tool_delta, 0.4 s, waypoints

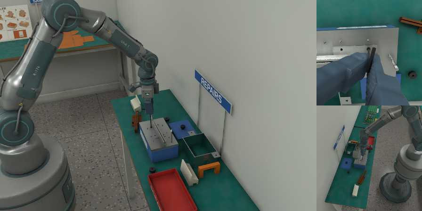R -63 730 1119, 1 100 0, 3 0 100, 3. Base. Camera 898, -2 53 85, 100 3 0

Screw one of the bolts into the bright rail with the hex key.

R499498501499500390498
